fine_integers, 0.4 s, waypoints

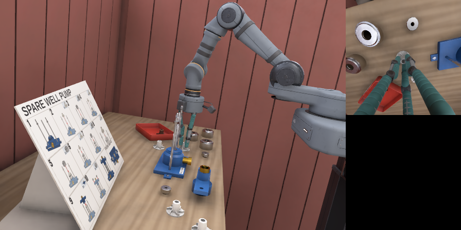R 528 -141 30, 0 1 -100, -50 87 1, 17. Base. Camera 461 1018 410, 11 -97 -23, -98 -14 13
52813,-14113,2971,8099,-30341,-103,1731,0,0,0

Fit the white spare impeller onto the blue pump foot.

52935,-13046,17984,8098,-30320,-9,1331,0,-2,0
